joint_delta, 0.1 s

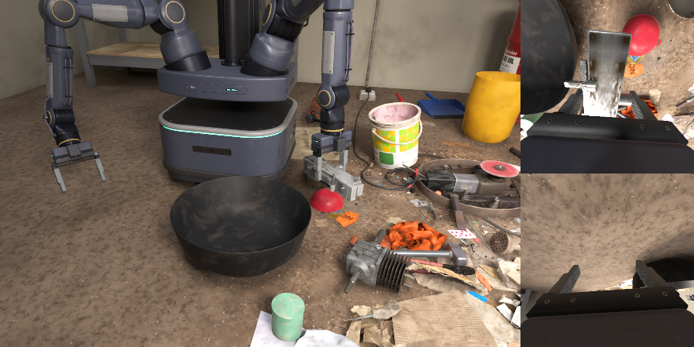R joints 35 73 -13 82 -105 -38 21, 481 -329 132, 41 49 -77, -77 64 0, 104. L joints 24 53 -21 112 19 -1 -10, 341 406 193, 6 6 -100, -70 72 0, 81. Torso joints 26. Camera 1341 425 695, -86 -20 -46, -23 97 1

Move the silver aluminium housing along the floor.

R500501500499500500500500 L399514484540549477548490
